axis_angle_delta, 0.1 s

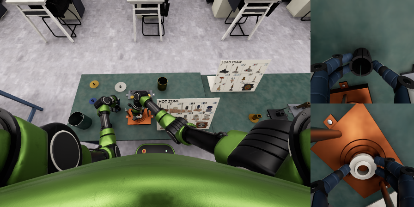R 401 134 47, 1 1 -100, 85 -53 1, 45, tips 0 -31 145, 12 30 146, -12 31 146. L 472 319 45, 0 -1 -100, 96 -29 0, 35, tips 0 26 145, 12 -26 147, -12 -25 146. Base. Head 0 66. Camera 93 2 968, 41 0 -91, 0 -100 0

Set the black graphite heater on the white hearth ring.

right position: -0.1 0.0 -0.1; rotation: -0.09 0.99 -0.10 0.1; gripper: 3.0; thumb: 0.0 0.9 -0.2; index: 0.0 -0.8 -0.2; middle: 0.0 -0.9 -0.2
left position: 0.0 0.0 0.0; gripper: 2.0; thumb: 0.0 -0.7 -0.2; index: 0.0 0.7 -0.1; middle: 0.0 0.6 -0.1
base: 0.0 0.0 0.0
